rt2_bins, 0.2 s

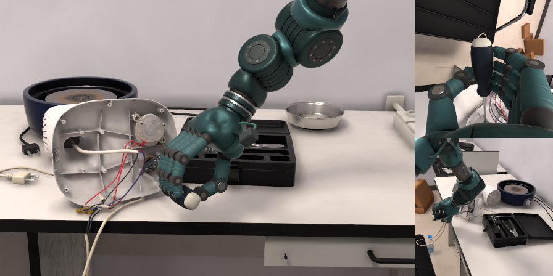R 387 433 89, -37 54 -76, -22 74 63, 24, tips 0 -23 145, 35 19 146, 12 19 146, -12 18 146, -35 16 146. Camera -571 403 510, 94 -1 -33, 0 -100 2

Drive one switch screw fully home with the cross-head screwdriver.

0 128 127 127 145 135 126 236 128 128 128 128 128 128 128 128 128 128 128 128 128 128 128
